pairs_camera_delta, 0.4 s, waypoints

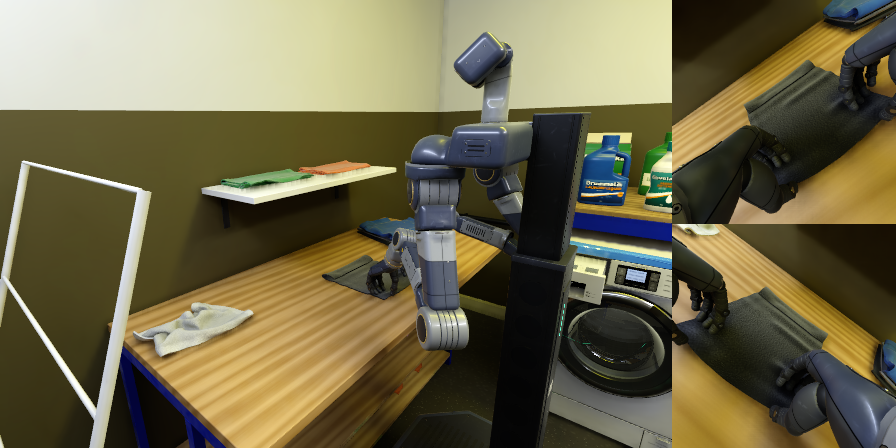R 273 178 1288, -2 99 15, -84 -9 53, 29, tips 15 25 125, 23 67 126, 4 70 125, -13 71 122, -30 71 110. L 168 217 1167, 16 93 34, 68 15 -72, 28, tips 15 -25 124, 21 -68 125, 4 -69 124, -14 -68 122, -29 -71 110. Base. Camera 1354, -3 -96 -28

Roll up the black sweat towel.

R: position x=-1 y=+1 z=+1 rotation rx=-0.1 ry=+0.0 rz=-0.1 grip=+14 thumb thumb_x=+0 thumb_y=-6 thumb_z=+0 index index_x=-2 index_y=+8 index_z=-1 middle middle_x=+0 middle_y=+10 middle_z=+0 ring ring_x=+2 ring_y=+9 ring_z=-2 little little_x=+2 little_y=+5 little_z=-1 | L: position x=-1 y=+1 z=+1 rotation rx=+0.3 ry=+0.0 rz=+0.5 grip=+16 thumb thumb_x=+0 thumb_y=+6 thumb_z=+0 index index_x=+0 index_y=-8 index_z=-1 middle middle_x=+0 middle_y=-11 middle_z=+1 ring ring_x=+2 ring_y=-13 ring_z=-1 little little_x=+1 little_y=-6 little_z=-1 | base forward=+0 left=+0 turn_left=+0.0
